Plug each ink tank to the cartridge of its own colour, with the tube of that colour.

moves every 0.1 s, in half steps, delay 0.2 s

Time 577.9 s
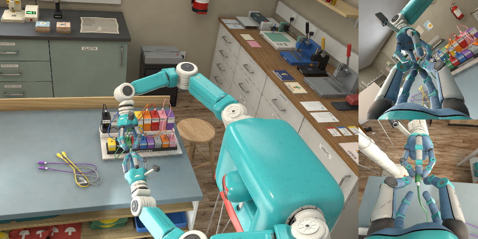C534 R479725521524562425420556520034t500476623i523500623m500523623r477500623e530682595 L482727511470474592595500531009t500513623i509500623m500491624r488500622e539720406

R506506487447500484500e502590496 Lm498512493
R508504482469500490500t500504500i495500500m500496500r504500500e503564494 Lm498512493
R510500485486500496500t500505500i494500500e502534496 Li489499494m498512494
R506500494t500505500m500495500r505500500 Li489499494m498511494
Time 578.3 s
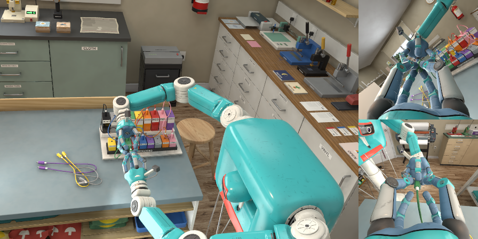C534 R480726518530525408427569495031t500478623i522500623m500522623r477500623e531700595 L482727511470474592595500531009t500513623i509500623m500491624r488500622e539720406

Rt500505500i494500500m500495500r505500500 Li489499494m498511494r512499494
Rt500505500i494500500m500495500r505500500 Li489499494m498512494r512499494
Rt500505500i494500500m500495500r505500500 Li489499494m498512494r512499494
Rt500505500i494500499m500495500r505500500 Li489499494m498512494r512499494
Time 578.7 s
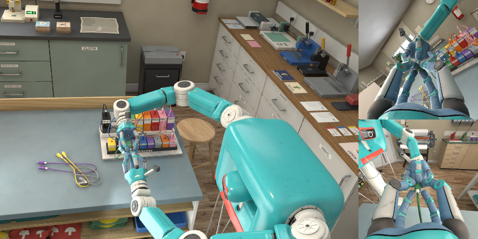C534 R481726517529523407428569494019t500484623i515500624m500517623r483500623e531701594 L482727511470474592595500531009t500513623i509500623m500491624r488500622e539720406

Rt500505500i494500499m500495500r505500500 Li489499494m498511494r512499494
Rt500505500i494500500m500495500r501500500 Li489499494m498511494r512499494
Rt500500499i498500500m500495500 Li489499494m498511494r512499494
Rt500504498i495500497m500495497r507500497 Li489499494m498511494r512499494
Rt500508495i490500493m500489493r513500493 Li489499494m498511494r512499494
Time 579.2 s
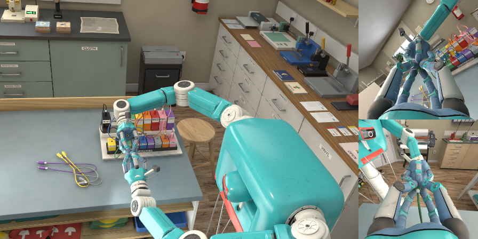C534 R481726517529523407428569494010t500488624i510500624m500511624r485500624e531701594 L482727511470474592595500531009t500513623i509500623m500491624r488500622e539720406

Rt500510495i488500492m500489493r514500493 Li489499494m498511494r512499494
Li489499494m498511494r512499494
Ri489500494m500489494 Li489499494m498511494r512499494
Rm500488494 Li489499494m498511494r512499494
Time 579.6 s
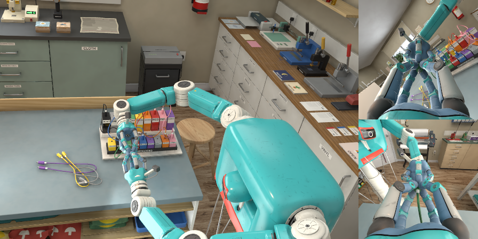C534 R481726517530523407428569494008t500490623i509500623m500511623r487500623e531701594 L482727511470474592595500531009t500513623i509500623m500491624r488500622e539720406

Rm500488493r514500493 Li489499494m498511494r512499493
Ri488500493 Li489499494m498511494r513499493
Rt500509495m500487493 Li489499494m498511494r513499493
Ri487500493 Li489499494m498511494r512499494
Rt500510495r515500493 Li489499494m498511494r512499494
Rm500486492r515500492 L504496500i489499494m498511494r513499493
Ri487500492 Li489499494m498511494r513499493
Rt500511494i486500491m499485491r516500491 Li489499494m498512494r513499493
Ri485500491r517500490 L503498501t499491495i487499492m497513492r514499492
Rt500520487i473500480m500473480r529500479 Lt500496498i493499497m499507497r507499497
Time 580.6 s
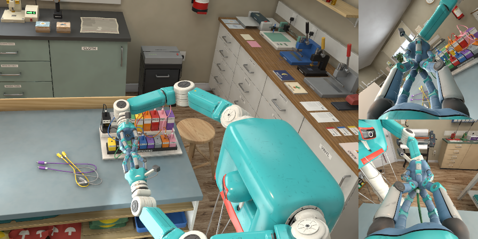C534 R481726517530523407428569494007t500490623i509500622m500511623r487500623e531701594 L482727511470474592595500531009t500513623i509500623m500491624r488500622e539720406

R500498500500498500500t500530474i462500461m500461461r540500460 Lt500501500i500500501m500500501r501500500
R497492511t500533468i459500451m500458451r543500450e498510497 Lt500502500i502500500m500498500r499500500
R492482530i460500453e505510502 L503496501500502500500t500503500i503500500m500498500r497500500
R485474559506502503500t500531470i462500455m500460452r544500448e508504507 Lt500504500i503500499m500497499r496500500
R482470586515500505500t500527477i466500465m499463461r541500459e508498507 Lt500508500i510500500m500489499r492500500
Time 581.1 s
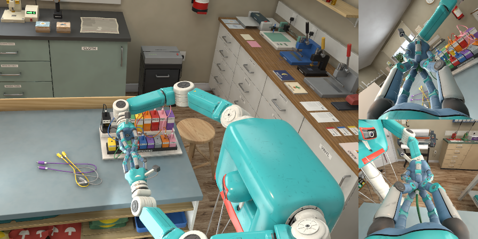C534 R480725518531523408428569493003t500492621i505500621m500509622r487500623e531703594 L482727511470474592595500531013t500515623i511500624m500489625r487500623e539720406

R481476605527500508500t500523483i471500474m499467470r537500468e508490507 L505502488t500505500m500489499
R486488614540502510500t500524481i469500471m499465467r540500463 L512506468m500492499r495500500
R493496617546502513500t499527477i466500465m499463462r542500457 L521516440i504500500
R494498616547500515500t499530473i463500459m499460455r544500450 L530522412
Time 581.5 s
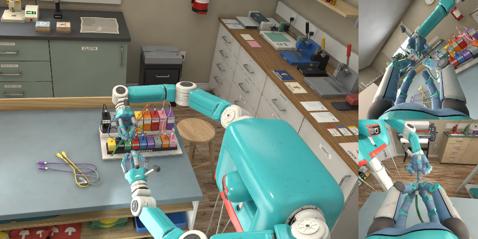C534 R476721542527542414424565508004t500492621i506500621m500509622r487500623e533699596 L483728508471474592595500530029t500522623i520500623m500479624r480500623e539721402

R493498617549502514500i464500460m499461456r544500451e508448509 L532526399
R493498617549504514500t499530473m499461455r544500450e508450509 L532524403
R494498619547502515500t499531471i463500457m499460452r545500447e507456505 L528520424r499500500
R493500617547502515500t499531471m499460452 L520512447
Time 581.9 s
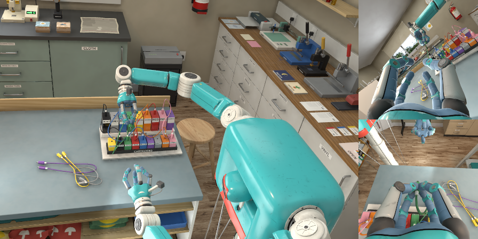C534 R474722564521569431419552527003t500492621i505500621m500509622r487500623e535688599 L489733491470474592595500531030t500522623i522500623m500478623r479500623e543725381

R493502617547504515500t499531471m499460452 L512506468
R492506615547504515500t499531471m498460452r544500448 L506500487
R493516612545502514500t499531471m498460452
R492530611542502513500t499530472i463500458m498460453
